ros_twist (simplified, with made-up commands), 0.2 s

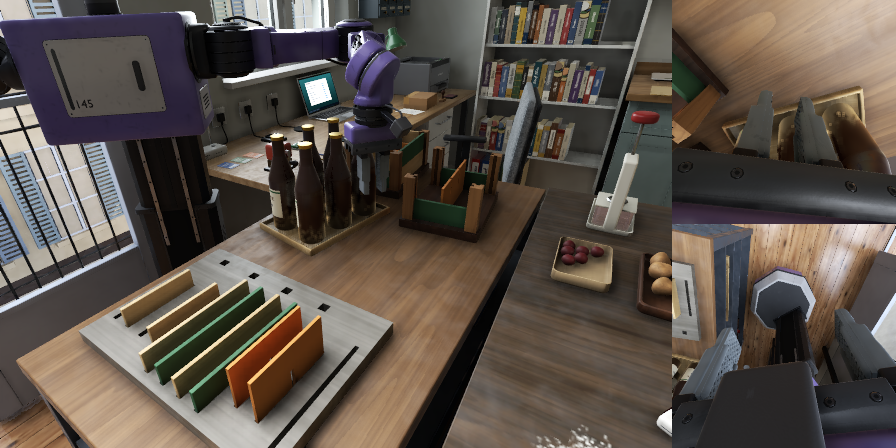R 401 -240 413, 0 0 -100, -35 -94 0, 94. L 336 505 141, 0 1 -100, 16 -99 0, 24. Base. Camera 1026 356 446, -87 9 -48, 13 99 -4

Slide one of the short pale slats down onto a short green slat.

right_twist: {linear: {x: 0.000, y: 0.000, z: 0.000}, angular: {x: 0.00, y: 0.00, z: 0.00}}
right_gripper: {position: 0.094}
left_twist: {linear: {x: 0.124, y: -0.207, z: -0.035}, angular: {x: 0.01, y: 0.01, z: -0.52}}
left_gripper: {position: 0.024}
cmd_vel: {linear: {x: 0.000, y: 0.000}, angular: {z: 0.00}}
